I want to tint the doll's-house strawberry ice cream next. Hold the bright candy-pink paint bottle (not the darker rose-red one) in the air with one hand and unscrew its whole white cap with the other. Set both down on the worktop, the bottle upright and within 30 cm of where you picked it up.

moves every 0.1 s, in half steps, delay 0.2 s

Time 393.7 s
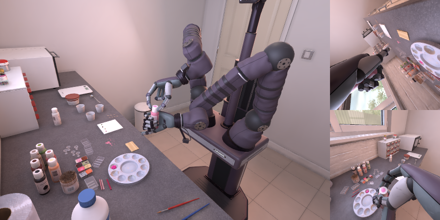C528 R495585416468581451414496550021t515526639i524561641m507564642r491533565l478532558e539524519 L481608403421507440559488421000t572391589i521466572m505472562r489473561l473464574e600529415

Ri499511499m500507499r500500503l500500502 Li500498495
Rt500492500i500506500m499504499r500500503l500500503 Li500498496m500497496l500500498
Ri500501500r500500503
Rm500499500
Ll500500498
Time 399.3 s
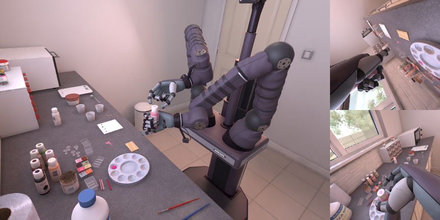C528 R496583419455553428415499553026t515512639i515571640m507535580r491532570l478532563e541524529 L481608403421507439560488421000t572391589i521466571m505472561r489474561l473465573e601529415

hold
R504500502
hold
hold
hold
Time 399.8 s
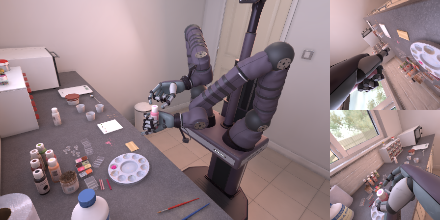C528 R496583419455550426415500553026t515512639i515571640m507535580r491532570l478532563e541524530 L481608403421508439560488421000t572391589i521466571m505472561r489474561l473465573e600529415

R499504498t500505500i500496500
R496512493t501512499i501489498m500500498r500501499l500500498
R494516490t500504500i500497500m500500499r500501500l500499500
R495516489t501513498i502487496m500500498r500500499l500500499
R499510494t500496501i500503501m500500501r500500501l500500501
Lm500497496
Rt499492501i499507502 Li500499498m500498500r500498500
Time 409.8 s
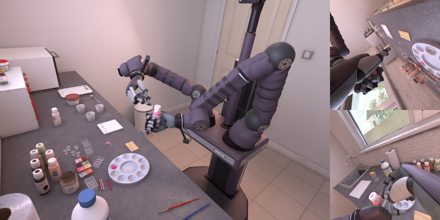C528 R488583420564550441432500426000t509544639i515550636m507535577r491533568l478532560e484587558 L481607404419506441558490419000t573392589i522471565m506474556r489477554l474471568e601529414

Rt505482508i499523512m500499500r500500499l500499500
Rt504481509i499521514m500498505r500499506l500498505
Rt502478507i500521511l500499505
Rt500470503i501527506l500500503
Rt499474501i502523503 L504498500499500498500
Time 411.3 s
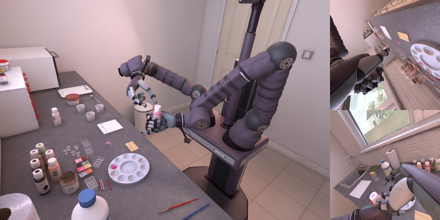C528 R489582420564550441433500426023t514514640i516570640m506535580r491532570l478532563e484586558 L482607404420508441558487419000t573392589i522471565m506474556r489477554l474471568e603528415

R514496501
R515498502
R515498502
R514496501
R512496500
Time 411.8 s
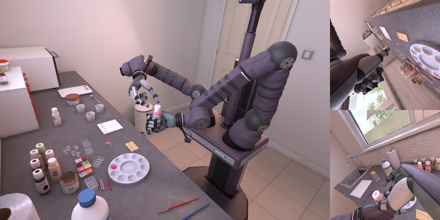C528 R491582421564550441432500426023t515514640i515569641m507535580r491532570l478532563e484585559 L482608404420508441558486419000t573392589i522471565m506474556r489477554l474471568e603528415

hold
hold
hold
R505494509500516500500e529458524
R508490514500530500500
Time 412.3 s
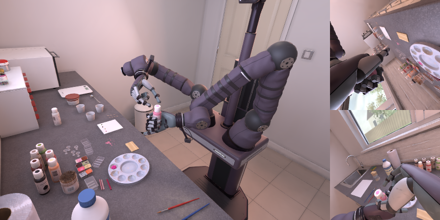C528 R492582421564550441432500426023t515514640i515569641m507535580r491532570l478532563e485585559 L482608404420508441558486419000t573392589i522471565m506474556r489477554l474471568e603528415

R511490519501542502500
R516492518500546500500
R517494516500548500500
R519496512500546500500
R520498509500544500500
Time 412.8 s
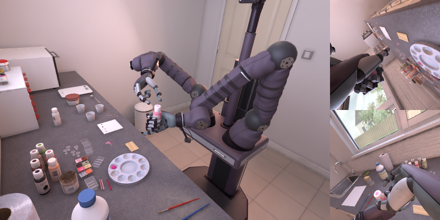C528 R493580423547550427416500446023t515514640i515569641m506535580r491532570l478532563e500565568 L482608404420508441558486419000t573392589i522471565m506474556r489477554l474471568e603528415

R520500506500542500500
R521502504500540500500
R522506501502536499500e628408460
R521508499502532499500e603432458
R521508499502534499500e584450461 L503500501
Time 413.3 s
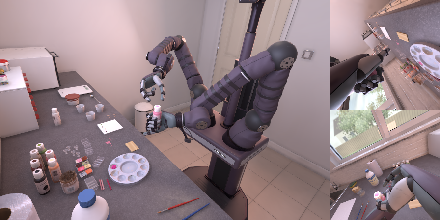C528 R495579424523550416404499473023t515514640i515569641m506535580r491532570l478532563e530540565 L482607404420508441558486419000t573392589i522471565m506474556r489477554l474471568e603528415

R522504501502540499500
R522502498500546500500
R520496497498548501500
R520494495498550501500
R519494493498550501500
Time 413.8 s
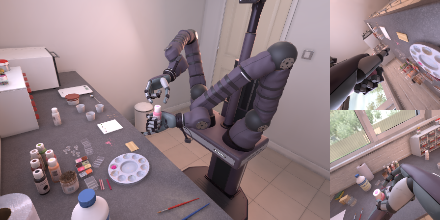C528 R497581424501551414400500499023t515514640i515569641m506535580r491532570l478532563e542532558 L482608403420508441558486419000t573392589i522471565m506474556r489477554l474471568e603528415

R520496490498550501500
R519496489498550501500
R518498484498550501500
R516500483498548501500
R511504484500538500500
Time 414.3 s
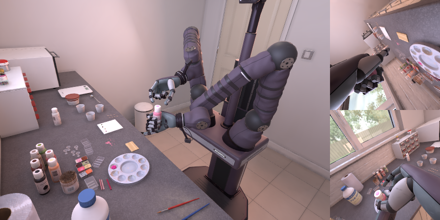C528 R499581422472550418405500532023t515514640i515569641m506535580r491532570l478532563e542527545 L482608404420508441558486419000t573392589i522471565m506474556r489477554l474471568e603528415

R506506487
R502506492
hold
hold
hold
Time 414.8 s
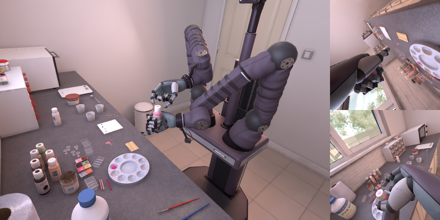C528 R499583420459550424412500547023t515514640i515569641m506535580r491532570l478532563e541525533 L482608403420508441558486419000t573392589i522471565m506474556r489477554l474471568e603528415

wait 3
R501498502
hold
hold
R498506497t500501500i500498499
R496514490t501507499i501492498m500500499r500500499l500500499
R496518486t500503500i500498500m500499500r501500500l501500500
R496518486t501508499i501492498m500500499r500500499l500500499
Rt500498501i500503501m500500501r500500501l500500501
R500506496
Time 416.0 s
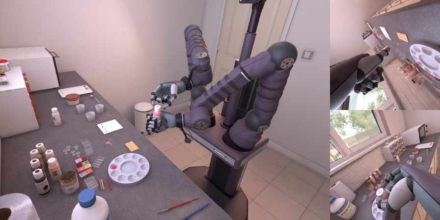C528 R498585418459550424412500547016t515518639i516565640m507535579r491532570l478532562e541525530 L482608403420508441558486419000t573392589i522471565m506474556r489477554l474471568e603528415

Ri499505501
Rt500499500
hold
hold
Rt500506499i500496500
hold
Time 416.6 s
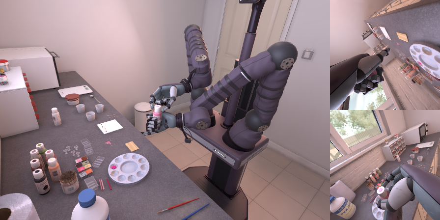C528 R498586417459550424412500547019t515517640i515567640m506535580r491532571l478532563e540525529 L482608403420508441558486419000t573392589i522471565m506474556r489477554l474471568e603528415

Rt500505500i500496500
Rt500503500i500496500
Rt500503500i500496500
Rt500499500i500500501
Rt501516496i502484494m500500498r500501498l500500498
Rt503533488i504467483m500500496r500500496l500500497
Rt505545480i506457473m500500496r500500496l500500497
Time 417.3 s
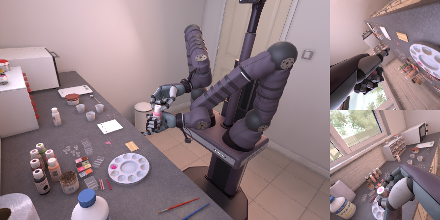C528 R498586417459550424412500547009t515524639i515561641m507535580r491532570l478532563e540525529 L482608403420508441558486419000t573392589i522471565m506474556r489477554l474471568e603528415

R502498503m500500496r500500496l500500497
Ri504457473m500500496r500501496l500501497
Rm500500496l500501497 Li500498499m500498501r500498501l500499499
Rm500500496r500501497l500501497
Ri506455473m500500496r500501497l500501497
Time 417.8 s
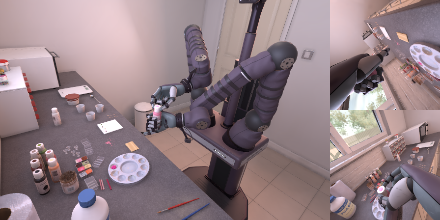C528 R498586417459550424412500547005t515528638i516562640m507535572r491533563l478533557e540525529 L482608404420508441558486419000t573392589i521471566m506475557r489477555l474471569e603528415

Li500498498r500498500
Rm500501497r500501497l500501497 Li501497493m500495497r500498495l500500495
Lr500497492
Lm500495497
Rm500501498r500502499l499502499 L503498501503500501500
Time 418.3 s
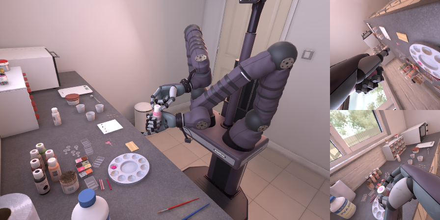C528 R498586417459550424412500547006t514528638i515561640m507536567r491535559l478534553e540525529 L482608404420508441558486420000t573392589i522471566m506474557r489477555l474471569e603528415

hold
hold
hold
R499498503501496502500 L499496503501510502500
R498498504501488502500 L495496508501522502500
R496498505500482500500 L493498511501530502500
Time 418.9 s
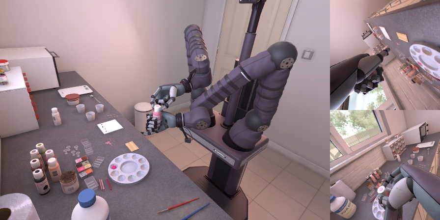C528 R498586417460550423411500546006t514528638i515561640m507537565r491537558l477536552e540525529 L482608404419508442557486419000t573392589i522471566m506474556r489477554l474472568e603528415

R497498507500480500500 L492498514502534499500
R497498507500478500500 L493498516502536499500
R499498505498478501500t505542480i507457475 L494498518503536501500
R499498505498478501500 L494498518501536502500r499497496
R499498505500476500500t502544479i507459477 L494500518501538502500i500496495
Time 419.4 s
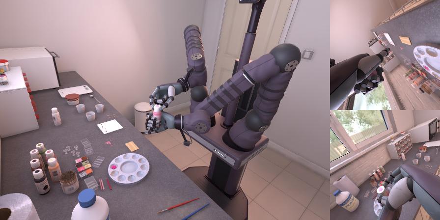C528 R497586417470550419406500535007t519526639i515559638m507537565r491537558l477536552e541525536 L480607407409509459540486409000t573392589i522471565m506475556r490477553l474472568e604530411

R499496503500476500500 L494500518501538502500
R499496503500474500500t500545479i507461479 L497500518501538502500
R499496503499474498500 L498500520500538500500
R499496503499474498500 L498500520500538500500l499499496
R499496503499474498500t498546478i507463481 L498500520501538502500
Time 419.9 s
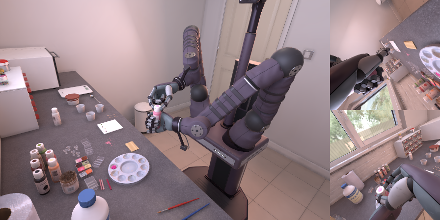C528 R497586417482551416402499521007t521525640i514557636m507537565r491537558l477536552e541527542 L478607411402509480518486403000t573392589i521471564m506475555r489477553l474472568e604532405

R501498502497474499500 L499500522501538502500l500499496
R500498500497474499500 L498500520501538502500
R501496502497474499500t495546478 L501500521501538502500
R498498501499474498500 L501500521501540502500r500497496
R498498501499474498500 L502500518501538502500
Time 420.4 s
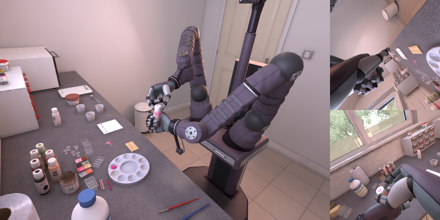C528 R497586417495550414400499506007t520525640i514557637m507537565r491537558l477536552e541528547 L478607415400509503496487401000t573392589i521471564m506475555r489477553l474473567e601535401

Rt502541481r500500499 L501500513
Ri507459477 L502498508500514500500i500498498m500497501r500498500l500499499
Rt504542480i507457475
R499498503 Li501496495m500495499r499497496l500499496
L503498501i501497495
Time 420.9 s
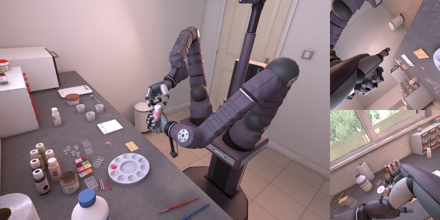C528 R497586417505550413400500494006t514528639i515561639m507537565r491537557l477536552e542529549 L478608419402509520479487403000t573392589i521471566m506475557r489477554l474472568e597538398

hold
Rt503532487i505465483 Li500498499m499498501r500498501l500499499
Rt501512497i502487496 Lm499497500
Rt500499500i500501500
Rt500498500i501504500 Li501497494m500495499r500498496l500499495
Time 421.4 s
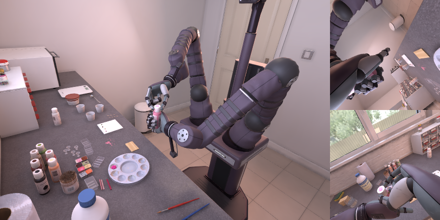C528 R497586417505550413400500494007t514527639i515561640m507537565r491537557l477536552e542529549 L478608419402509520479487403000t573392589i521471566m505475557r489477555l474472569e597538397

Rt499497499i500505500 Li500498499m500498501r500498501l500499499
Rt500485500i500514501m500498506r500498505l501498504 Li500498499r500498501
Rt500483500i499510501m500499507r500496508l500498505 Li500497494m500495498r499497494l500500495
Rt501490500i500503500m500500509r500496508l500498505
Rt501500500i500497500m500500508r500499507l500499506
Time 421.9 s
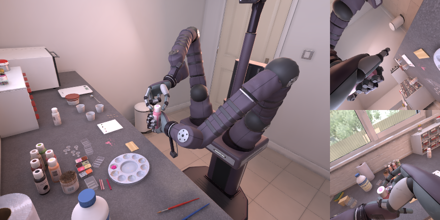C528 R497586417505550413400500494027t514512639i515574640m507536570r491534562l477534555e542529549 L478608419402508520479487403000t573392589i521471567m505475558r489477556l474472569e597538397

Rm500499506r500500505l500498505
Rm500499504l501498504
hold
Rr500500501l500500501
R502488503505506497500
R501478506510512494500
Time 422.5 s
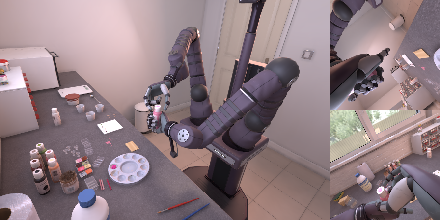C528 R497586417505550413400500494026t515512639i515571640m507535580r491533569l478531562e542529549 L478608419402508520479487403000t573392589i521471565m505475556r489477553l474473567e597538397

R502470508515516491500
R505470509517518490500
R505468509517518490500
R507470507515518491500
R506478506512512493500
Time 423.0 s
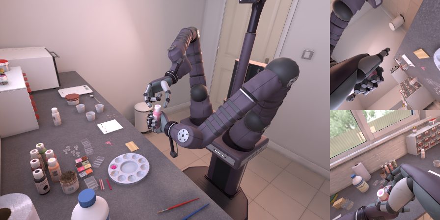C528 R497582419500556417400505504026t515512639i515571640m507535580r491533570l478532563e542529550 L478608419402508520479487403000t573392589i521471565m505475556r489477553l474473567e597538397

hold
hold
hold
hold
Ri500501500
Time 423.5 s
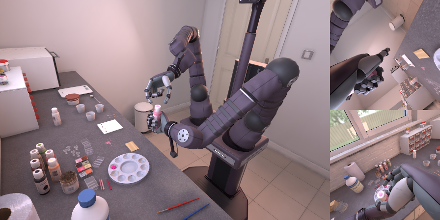C528 R497579420497562421401508511026t515512639i515571640m507535580r491533570l478532563e542529549 L478608419402508520479487403000t573392589i521471565m505475556r489477553l474473567e597538397

Rt500496501i501506501m500500505
Rt500485502i503518502m499503524
Rt500473500i506529501m498533550
Rt500470497i507530499m499557550
Rt500479496m501565531
Rm502542509
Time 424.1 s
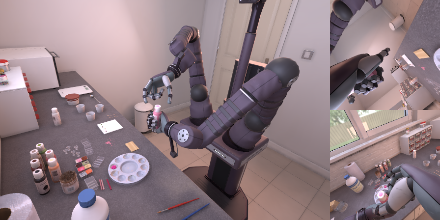C528 R497579420497562421401508511083t515486640i521601642m504566631r491533570l478532563e542529549 L478608419402508520479487403000t573392589i521471565m505475556r489477553l474473567e597538397

Ri501502499m501520501
hold
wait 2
R501498502503502501500t500502501i500498500m500499500
R501496497510510496500t500519502i500487500m500488500
R503494493520520490500t500519502i500487500
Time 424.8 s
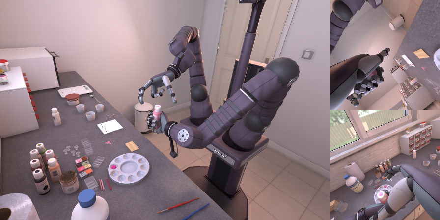C528 R497579420497562421401508511114t515476637i524609640m506609641r491533570l478532563e542529549 L478608419402508520479487403000t573392589i521471565m505475556r489477553l474473567e597538397

R505492490526530484500t500515501i500487500m500488500
R506492487529534482500t500512500i500487500m500488500
R506494487529534482500t500512500i500487500m500488500
R504498488532534483500t500510500i500488500m500488500
R504500488532534483500t500509500i500488500m500488500
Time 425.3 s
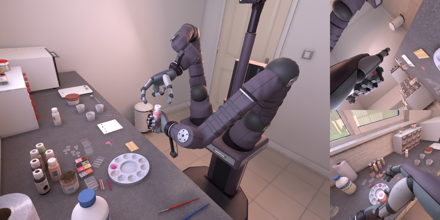C528 R497579418490573432405513528074t515500640i523588640m506590641r491533570l478532563e540526538 L478608418402508520479487403000t573392589i521471565m505475556r489477553l474473567e597538397

R505502490532534483500t500507500i500488500m500488500
R505502490531534481500i500495500m500489500
R504502491529534482500t500504500i500495500m500495500
R502504492529534482500t500497500m500498499
R500504493530534484500t501513498i499489498m500491497r500500497l500500498
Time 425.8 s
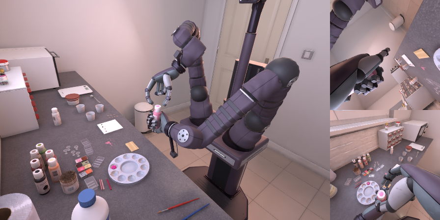C528 R497580417486587452416516552044t515512640i523572640m506571641r491533570l478532563e537525519 L478608418402508520479487403000t573392589i521471565m505475556r489477553l474473567e597538397

R500506493532534483500t500501500i500499500m500499500r500499500l501500500
R500506493532534483500t500504500i500499500m500498500l500500501
R500506493531534481500t499495501i501505501m500504502r500500502l500500501
R500506493531534481500m500502501
R499506494531534481500
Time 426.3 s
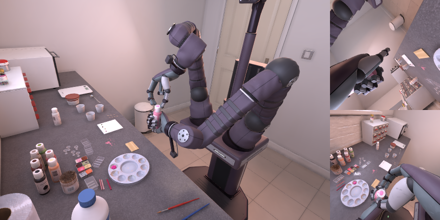C528 R497581416489596474433512573035t515517639i523567640m506568640r491532570l478532563e535528500 L478608418402508520479487403000t573392589i521471565m505475556r489477553l474473567e597538398

R500508496529534482500e494538405
R500512496526530484500e511534414
R501514497522524489500e532524426
Re534516449
hold
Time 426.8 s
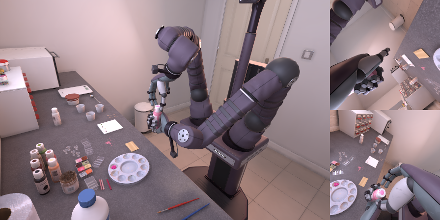C528 R497584416498600496453503588040t515515640i524569640m506569641r491532571l478532563e535535482 L478608418402508520479487403000t573392589i521471565m505475556r489477553l474473567e597538398

R501500502502502499500
hold
hold
hold
Rt500507500i500494500m500494500
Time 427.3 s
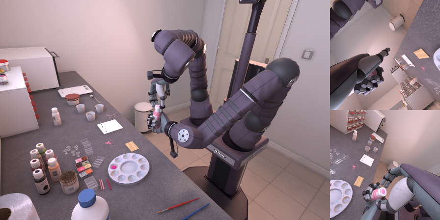C528 R497585416499600500457500590040t515515640i524569640m506569641r491532571l478532563e538536479 L478608418402508520479487403000t573392589i521471565m505475556r489477553l474473567e597538398

R501500502t500513500i500488500m500488500
Ri500488500m500488500
Rt501506499i499498500m500497499r500500499
Rt502519494i498494497m500494496r500500497l500500498 Li501498499m500498501r500498501l500499499
Rt503533487i497486493m499486492r500500496l500500497
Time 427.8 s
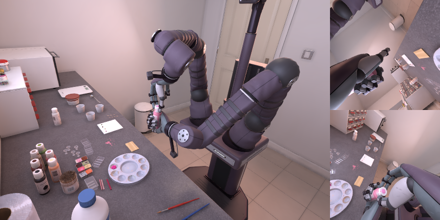C528 R497585416499600500457500590021t515524640i524559641m506559641r491532570l478532563e538536479 L478608418402508520479487403000t573392589i521471565m505475556r489477553l474473567e597538398

Rt504538484i497482491m499482490r500500496l500500497 Lr500498501
Rt503539483i497479491m499479489r500501496l500501497 Li500498498r500498500l500499499
Rr500501496l500501497
Rt503537484i497480492m500480490r500501497l500501497
Rt502533487i497482493m501482492r500501497l500501497 Li501496493m500494497r500497492l500500494
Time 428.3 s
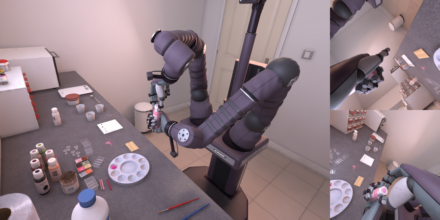C528 R497585416499600500457499590016t516528639i524559640m505559640r491533564l478533558e538536479 L478607418402509520479487403000t573392589i521471567m505475558r489477556l474472569e597538398

Rt501529489i497484494m501484493r500501497l500501497
Rt501526491i497486495m500485494r500501497l500501497
Rt500523493i497489496m500488495r500501497 L501500502501502502500
Rt500520494i497490497m500490496r500501498l499501498
Rt500518495i497492497m500491496r500502499l499501499
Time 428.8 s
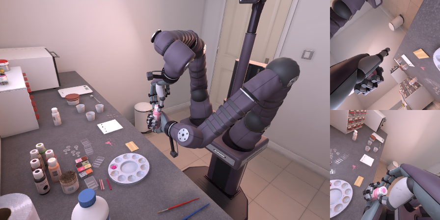C528 R497585416499600500457499590017t515527639i525558640m506559640r491535559l478534553e538536479 L478608418402509520479486403000t573392589i522471564m506475556r489477553l474473567e597538398

R500498504t500516495
Rt500518495i498492497l500501500
R501498506500492500500t501521493i498490496m500489495 L501498502
R501498506500456500500t501525492i498489496m500488495
R501498506500412500500t502526491i498488495m499487494
R501496506500376500500t502527491
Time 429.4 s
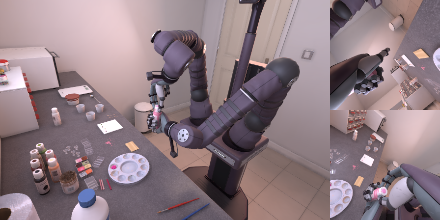C528 R497585416500600500454500589018t515526639i523558640m506559640r491537558l477536552e539535480 L478608418402509520479486403000t573392589i522471564m506475556r489477553l474473567e597538398

R501496506500360500500e505450628
R500496504501352502500t501527491
R502496503501350502500
R502498503499350503500
R503498505498352501500
